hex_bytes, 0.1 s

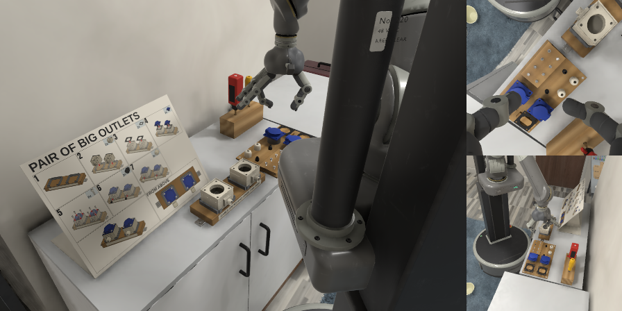R 140 456 903, 0 100 -6, -100 0 0, 52, tips 0 -42 172, 30 123 159, 0 33 165, -30 124 158. Base. Camera 674, 0 58 81, 100 1 0

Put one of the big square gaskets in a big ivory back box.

75D78D86E7F580E8CAB1F8008397FF8007E48168007A77EE8007E1815800800800
